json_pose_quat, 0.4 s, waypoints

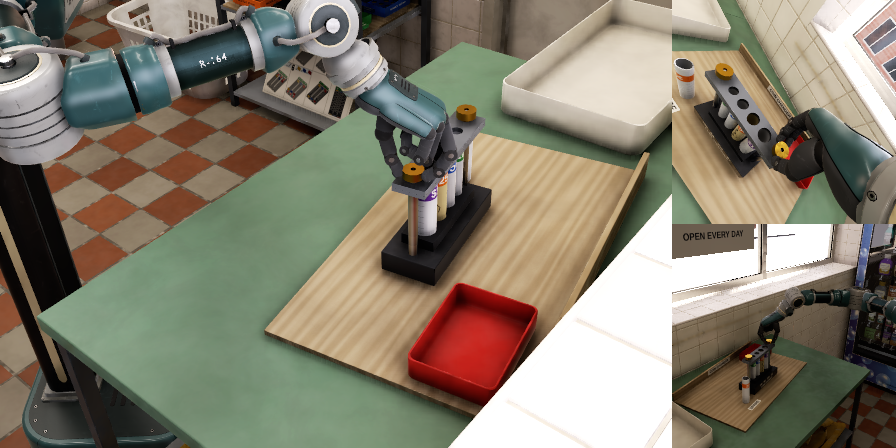R 603 -384 180, -2 -1 -100, 99 -12 -2, 20, tips 16 29 124, 23 65 125, 6 65 124, -10 40 58, -21 40 52. Base. Camera 531 -1219 748, -3 79 -61, 100 -1 -5
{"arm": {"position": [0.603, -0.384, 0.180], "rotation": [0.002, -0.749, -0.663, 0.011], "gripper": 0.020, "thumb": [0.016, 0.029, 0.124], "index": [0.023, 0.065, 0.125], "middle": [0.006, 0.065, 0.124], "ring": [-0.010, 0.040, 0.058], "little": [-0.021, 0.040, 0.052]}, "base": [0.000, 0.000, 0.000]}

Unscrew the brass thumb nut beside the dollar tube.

{"arm": {"position": [0.605, -0.384, 0.180], "rotation": [0.006, -0.462, -0.887, 0.005], "gripper": 0.005, "thumb": [0.014, 0.046, 0.119], "index": [0.022, 0.059, 0.124], "middle": [0.006, 0.058, 0.122], "ring": [-0.010, 0.041, 0.057], "little": [-0.021, 0.041, 0.052]}}
